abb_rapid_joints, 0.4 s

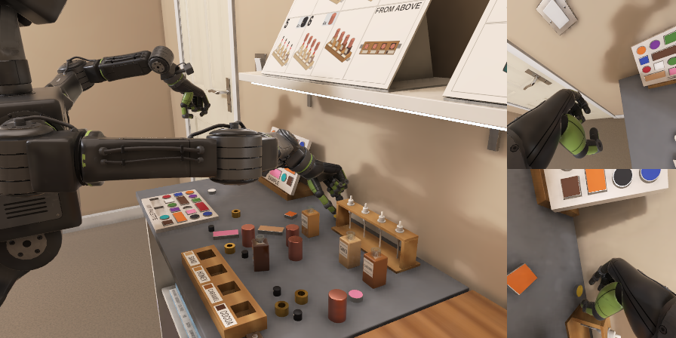R joints 86 17 -100 67 -137 57 -152, 690 -117 40, 28 -48 -83, 87 50 0, 19, tips 15 23 124, 15 71 125, 6 43 74, -10 40 67, -22 39 60. L joints 131 71 -116 111 73 -80 65, 480 378 211, 0 0 -100, -91 -42 0, 17, tips 17 -24 106, 17 -70 107, 6 -43 74, -10 -40 66, -21 -39 60. Torso joints 315. Base. Camera 127 -876 448, 38 87 -31, 91 -42 -4
T_ROB_R: MoveAbsJ [86.1,17.1,-99.6,66.5,-136.8,57.3,-152.3], vmax, fine, tool0;
T_ROB_R: g_MoveTo 18.7;
T_ROB_R: Set_thumb [14.9,23.2,124.2];
T_ROB_R: Set_index [15.3,70.6,125.3];
T_ROB_R: Set_middle [6.2,43.3,74.3];
T_ROB_R: Set_ring [-10.0,40.2,66.6];
T_ROB_R: Set_little [-21.7,39.2,60.0];
T_ROB_L: MoveAbsJ [130.9,70.7,-116.4,111.5,73.1,-80.2,64.6], vmax, fine, tool0;
T_ROB_L: g_MoveTo 17.5;
T_ROB_L: Set_thumb [17.1,-24.2,106.2];
T_ROB_L: Set_index [17.0,-70.0,107.5];
T_ROB_L: Set_middle [6.1,-43.3,74.4];
T_ROB_L: Set_ring [-10.2,-40.5,65.7];
T_ROB_L: Set_little [-21.3,-38.7,60.0];
Set_torso [315.3];
Set_base [0.0,0.0,0.0];

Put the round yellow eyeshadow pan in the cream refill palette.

T_ROB_R: MoveAbsJ [85.0,16.5,-100.1,65.0,-137.8,55.8,-151.9], vmax, fine, tool0;
T_ROB_R: g_MoveTo 19.2;
T_ROB_R: Set_thumb [14.9,22.8,124.2];
T_ROB_R: Set_index [15.2,70.7,125.3];
T_ROB_R: Set_middle [6.1,43.3,74.5];
T_ROB_R: Set_ring [-10.7,40.2,66.3];
T_ROB_R: Set_little [-21.5,39.2,60.1];
T_ROB_L: g_MoveTo 17.7;
T_ROB_L: Set_thumb [17.4,-24.0,106.6];
T_ROB_L: Set_index [17.0,-70.1,107.4];
T_ROB_L: Set_middle [6.1,-43.8,73.9];
T_ROB_L: Set_ring [-10.4,-40.5,65.9];
T_ROB_L: Set_little [-21.1,-38.8,60.1];
Set_base [-0.1,0.0,0.0];
